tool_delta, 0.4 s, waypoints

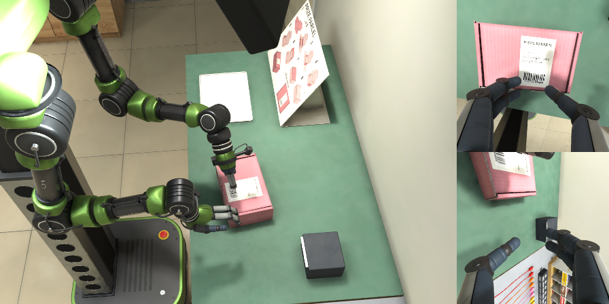R -38 1251 664, 74 65 16, 65 -76 11, 40, tips 0 -29 145, 12 28 147, -12 28 147. L -30 1287 843, 13 99 3, 21 0 -98, 38, tips 0 28 146, 12 -27 146, -12 -27 146. Base. Camera 1434, -3 80 59, 100 3 0

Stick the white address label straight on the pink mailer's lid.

R500500501500500500500t500500500i500500500m500500500 L490415455501518500501t500500500i500499500m500499500 B500500500
